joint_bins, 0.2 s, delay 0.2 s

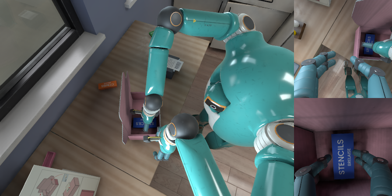R joints 125 20 -117 92 -77 48 1, 450 53 27, 21 0 -98, -1 -100 0, 55, tips 0 -38 145, 12 30 145, -12 38 147. L joints 99 81 -68 133 -87 86 -13, 390 209 192, 27 0 -96, 2 -100 0, 36, tips 0 27 146, 12 -26 147, -12 -26 146. Torso joints 473. Base. Camera 406 337 824, 3 -47 -88, -100 1 -4

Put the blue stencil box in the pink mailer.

128 128 128 128 128 128 128 118 128 128 128 128 129 128 128 127 128 128 128 128 128 128 128 128 72 128 128 128 128 128 128 128 128 128 128 128 128 128
